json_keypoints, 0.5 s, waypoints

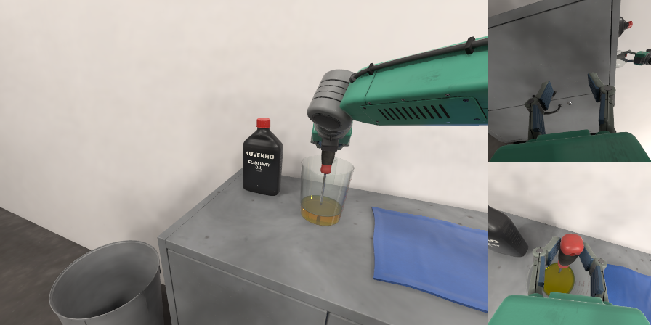R 712 93 579, 83 7 -56, 10 -100 1, 32. L 213 241 219, 100 0 0, 0 0 100, 60. Base. Head 26 21. Camera 126 44 745, 84 40 -37, 44 -90 0
{"right": {"points": [612.6, 84.0, 646.5, 709.1, 118.6, 578.9, 714.1, 66.7, 579.6]}, "left": {"points": [92.7, 240.3, 219.6, 212.8, 240.6, 259.3, 212.6, 240.7, 179.1]}, "base": [0.0, 0.0, 0.000], "head": [0.451, 0.371]}

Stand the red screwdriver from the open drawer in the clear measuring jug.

{"right": {"points": [611.6, 84.2, 641.8, 708.6, 114.2, 574.3, 712.7, 71.4, 574.8]}, "left": {"points": [92.5, 240.2, 219.6, 212.7, 240.4, 259.4, 212.4, 240.7, 179.1]}, "base": [0.0, 0.2, 0.000]}
